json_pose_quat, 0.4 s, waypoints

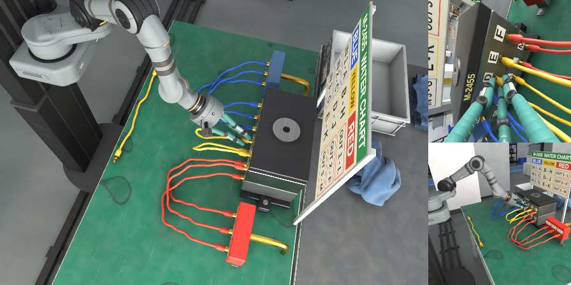R 744 -100 154, 80 -2 -60, -32 -86 -40, 21. Base. Camera 717 -647 1081, -6 48 -88, 97 23 6
{"arm": {"position": [0.744, -0.100, 0.154], "rotation": [0.113, -0.861, 0.241, -0.433], "gripper": 0.021}, "base": [0.000, 0.000, 0.000]}

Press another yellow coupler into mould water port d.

{"arm": {"position": [0.762, -0.099, 0.156], "rotation": [0.115, -0.857, 0.237, -0.443], "gripper": 0.010}}
